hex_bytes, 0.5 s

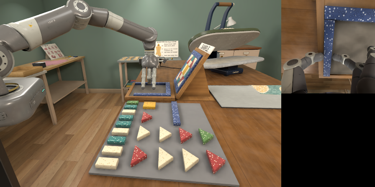R 49 312 990, 0 100 -2, -13 -2 -99, 24, tips 0 -25 158, 30 120 161, 0 22 160, -30 122 160. Base. Camera 340, -1 36 93, 100 4 0

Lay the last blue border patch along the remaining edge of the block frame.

80281C7027F27E87E3D6A8008008008008157F58007F48008008197E8800800800
